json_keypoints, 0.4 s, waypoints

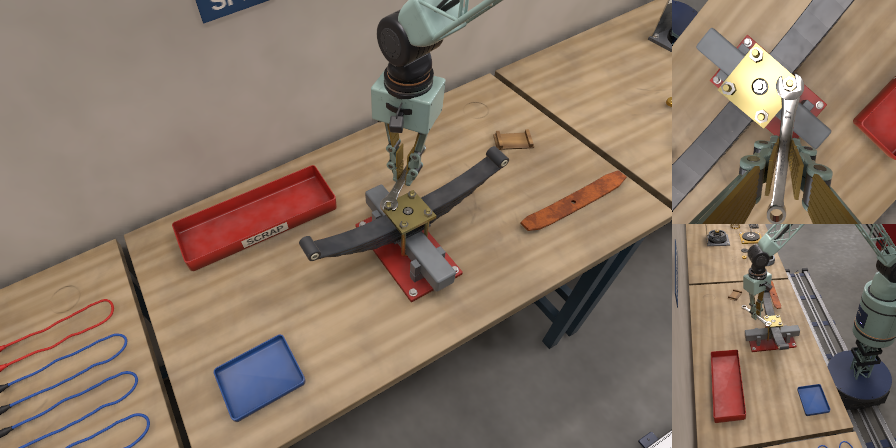R 835 109 168, 1 0 -100, 85 53 1, 17. Base. Camera 224 538 960, 57 -23 -79, -48 -87 -9
{"arm": {"points": [834.7, 108.4, 288.2, 820.0, 99.1, 168.1, 851.0, 118.7, 168.4]}, "base": [0.0, 0.0, 0.000]}

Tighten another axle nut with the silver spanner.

{"arm": {"points": [825.7, 102.0, 289.2, 816.4, 97.6, 169.3, 834.5, 106.3, 169.2]}}
